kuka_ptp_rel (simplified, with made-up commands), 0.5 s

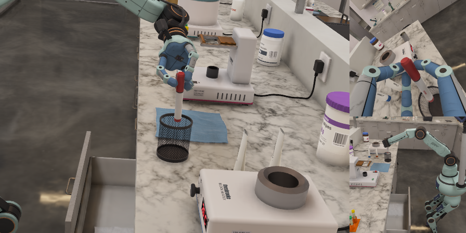R joints 9 39 69 -78 68 -94, 612 -332 1110, 9 -94 -32, -48 24 -85, 16, tips 0 -15 144, 18 9 147, -11 3 143. Torso joints 253. Camera 492 -1365 1488, 10 91 -41, 99 -6 10

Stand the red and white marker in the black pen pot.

PTP_REL {A1 1.45, A2 -0.78, A3 8.58, A4 0.36, A5 -10.20, A6 14.49}
GRIP(0.8)
SET_middle({middle_x 0.7, middle_y 1.3, middle_z 0.1})
